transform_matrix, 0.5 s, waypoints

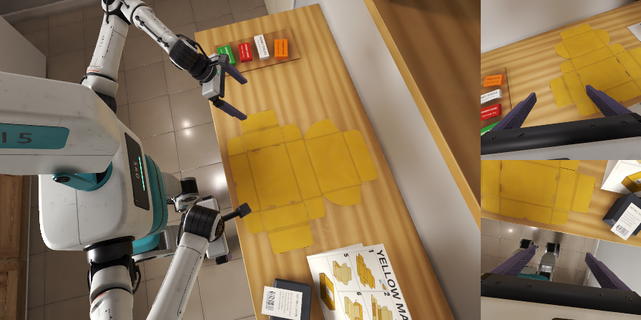R 314 -202 1056, 0 0 -100, 0 -100 0, 128. L 485 200 1056, 51 -15 -84, -27 -96 1, 128. Base. Camera 410 -283 1852, 1 33 -94, 96 -26 -8
right matrix: 1.000 -0.001 0.001 0.314 -0.001 -1.000 0.000 -0.202 0.001 0.000 -1.000 1.056; gripper: 0.128
left matrix: 0.814 -0.273 0.513 0.485 -0.226 -0.962 -0.153 0.200 0.535 0.009 -0.845 1.056; gripper: 0.128
base: 0.000 0.000 0.000

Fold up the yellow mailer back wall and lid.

left matrix: 0.970 -0.041 0.239 0.403 -0.040 -0.999 -0.009 0.243 0.239 0.000 -0.971 1.023
